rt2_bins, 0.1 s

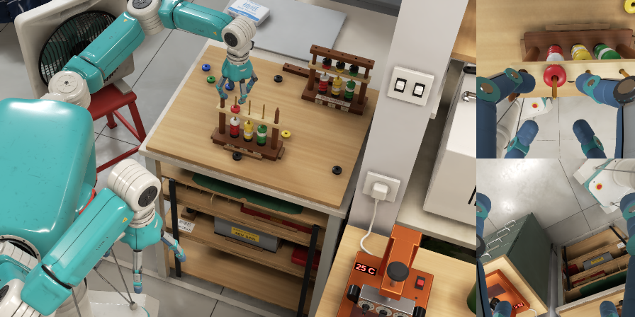R 349 -296 1198, 0 0 -100, 0 100 0, 126, tips 0 -73 123, 72 0 123, 0 72 123, -72 0 123. L 489 400 965, -1 0 -100, 90 43 0, 50, tips 0 32 123, 32 0 123, 0 -32 123, -32 0 124. Base. Camera 543 -1028 2349, -2 65 -76, 100 6 3

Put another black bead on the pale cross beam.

0 128 128 128 128 128 128 0 128 128 128 128 128 128 128 128 128 128 128 128 128 126 131 128 128 115 154 128 128 128 128 128 128 128 128 128 128 128 128 128 128 128
